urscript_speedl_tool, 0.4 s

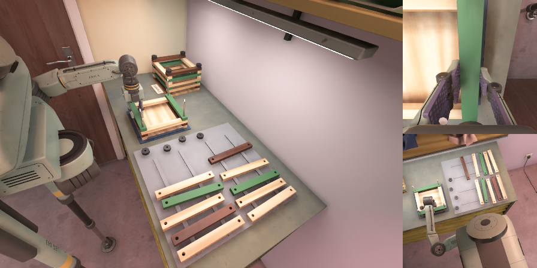R -265 594 733, -1 100 0, -87 0 -49, 29. Base. Camera 674, 7 69 72, 100 -10 0

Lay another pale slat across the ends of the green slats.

speedl(in_tool([0.000, 0.000, -0.002, 0.00, 0.00, 0.00]), a=5)
rq_move(162)
set_base([0.000, 0.000, 0.000])
